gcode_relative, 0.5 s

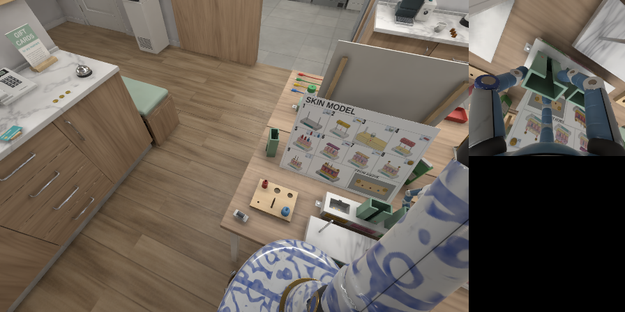R 413 -212 134, 0 -3 -100, -1 100 -3, 47, tips 0 -42 146, 24 14 146, -22 13 146. Base. Camera 6 181 732, 53 24 -81, 41 -91 0

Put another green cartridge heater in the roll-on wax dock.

G91 G1 X0.3 Y0.1 Z-14.9 A0.0 B0.0 C0.0 S37.7
M100 (thumb) 0.0 -18.2 3.8
M100 (index) 24.8 11.4 13.0
M100 (middle) -25.1 9.3 13.1
